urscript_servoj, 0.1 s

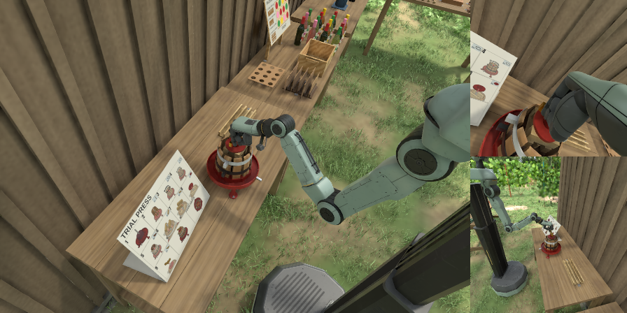R joints 1 9 116 11 -74 -11, 654 44 280, 25 6 -97, 95 19 26, 0, tips 27 53 96, 25 50 146, 8 52 90, -13 49 80. Torso joints 784. Base. Camera 84 668 1158, 44 -49 -75, -68 -73 8
servoj([0.0241, 0.1657, 2.0171, 0.1857, -1.2948, -0.1895])
rq_move(255)
set_thumb([0.027, 0.053, 0.096])
set_index([0.025, 0.050, 0.146])
set_middle([0.008, 0.052, 0.090])
set_ring([-0.013, 0.049, 0.080])
set_torso([0.784])
set_base([0.000, 0.000, 0.0000])

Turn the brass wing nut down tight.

servoj([0.0243, 0.1685, 2.0096, 0.1843, -1.2893, -0.1895])
set_thumb([0.027, 0.053, 0.097])
set_index([0.022, 0.067, 0.152])
set_base([0.000, 0.000, 0.0002])
